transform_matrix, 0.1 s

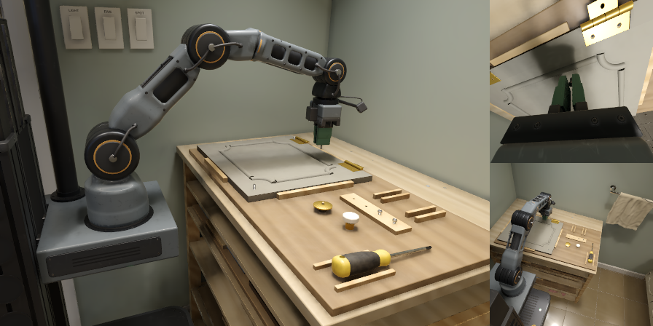R 612 -12 92, -2 -1 -100, -18 -98 1, 8. Base. Camera 50 -822 362, 36 87 -33, 93 -37 1
matrix: 0.984 -0.180 -0.015 0.612 -0.180 -0.984 -0.009 -0.012 -0.013 0.012 -1.000 0.092; gripper: 0.008
base: 0.000 0.000 0.000

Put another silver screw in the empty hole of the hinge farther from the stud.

matrix: 1.000 0.003 -0.007 0.626 0.003 -1.000 -0.001 0.051 -0.007 0.001 -1.000 0.092; gripper: 0.000
